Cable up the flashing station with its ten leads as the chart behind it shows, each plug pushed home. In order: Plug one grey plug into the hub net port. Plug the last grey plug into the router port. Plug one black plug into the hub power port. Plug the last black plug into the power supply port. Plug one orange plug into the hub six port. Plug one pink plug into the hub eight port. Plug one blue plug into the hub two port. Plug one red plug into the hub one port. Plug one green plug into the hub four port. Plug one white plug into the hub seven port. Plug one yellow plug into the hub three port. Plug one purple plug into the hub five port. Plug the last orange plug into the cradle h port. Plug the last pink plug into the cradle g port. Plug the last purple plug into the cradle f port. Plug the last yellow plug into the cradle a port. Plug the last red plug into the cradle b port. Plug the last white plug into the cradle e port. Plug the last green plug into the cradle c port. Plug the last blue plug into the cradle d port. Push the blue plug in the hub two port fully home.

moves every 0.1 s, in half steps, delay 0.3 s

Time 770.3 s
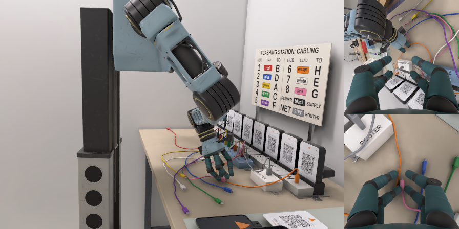C510 R548594488541587472443500418014t518485631i519515631m481512630r481493628e528521431 L549548528500571429500571571039t518528631i519472631m481473631r481527631e494499620

Rm500490496r500511494
Rm500497499r500504498
Rt500499500i500501500m500501500r500499500
Rt500496500i500504500m500503500r500497500
Rt500494500i500506500m500505500r500495500
Rt500489500i500511500m500514500r500482501
Rm500512500r500483502
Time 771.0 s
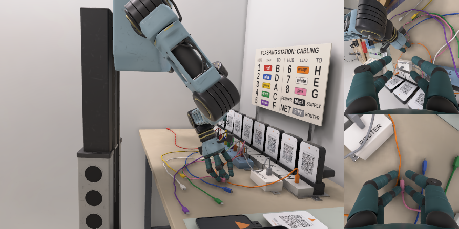C510 R548595488541587472443500418015t518484631i519515631m481514631r481492629e528521431 L549548528500571429500571571039t518528631i519472631m481473631r481527631e494499620

Ri500507500
Rm500504500
hold
hold
hold
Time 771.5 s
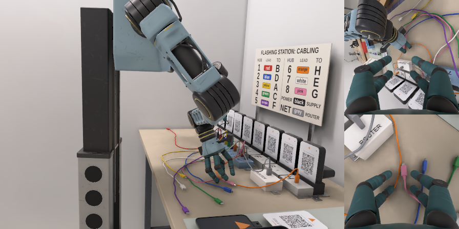C510 R548595488541587472443500418037t518473631i519526631m481526631r481475630e528521431 L549548528500571429500571571039t518528631i519472631m481473631r481527631e494499620

hold
R497496497
R497490497
R500480497503500503500
R503468494506500508500
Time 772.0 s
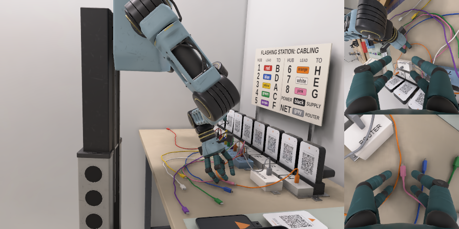C510 R548595488541587472443500418039t518473631i519527631m481527631r481473631e528521431 L549548528500571429500571571039t518528631i519472631m481473631r481527631e494499620

R508456491510500515500
R510448490515500522500
R510458490515500522500
R507474493511500518500
R503492497
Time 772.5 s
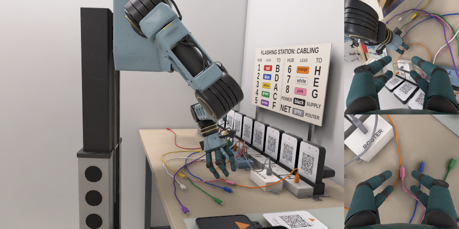C510 R548589487537590475443500418039t518473631i519527631m481527631r481473631e529519428 L549548529500571429500571571039t518528631i519472631m481473631r481527631e494499620

hold
R499502499
hold
hold
hold
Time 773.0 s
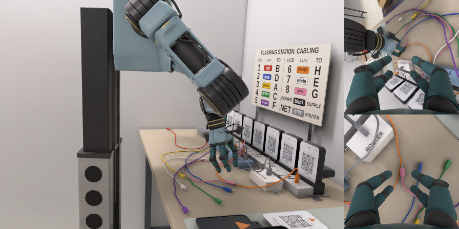C510 R549586486528594480443500418039t518473631i519527631m481527631r481473631e531516423 L549548528500571429500571571039t518528631i519472631m481473631r481527631e494499620

R503500494501500501500t500506500i500494500m500495500r500505500
R510500490504500504500t500512500i500488500m500489500r500511500e494500486
R518500484507500507500t500512500i500488500m500489500r500511500
R526502478509498511500t500506500i500495500m500491501r500506501
R530502474510498512500t500504500i500495500m500496500r500504500
R533504471510498515500t500503499i500497499
